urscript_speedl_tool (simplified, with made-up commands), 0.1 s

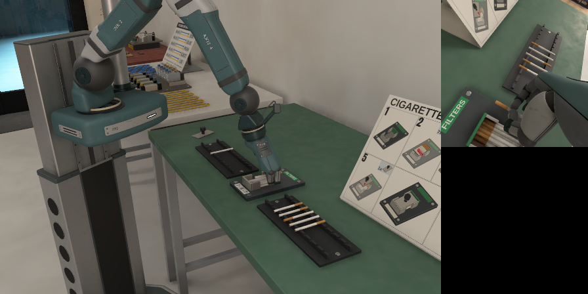R 108 536 1055, 8 85 51, 30 47 -83, 0, tips 17 36 105, 19 53 108, 6 44 69. Base. Camera 590, -2 38 92, 100 6 0

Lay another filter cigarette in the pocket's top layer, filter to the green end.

speedl(in_tool([-0.011, -0.072, 0.056, 0.08, -0.09, 0.02]), a=5)
rq_move(255)
set_thumb([0.000, 0.000, 0.000])
set_index([0.000, 0.000, 0.000])
set_middle([0.000, 0.000, 0.000])
set_base([0.000, 0.000, 0.00])
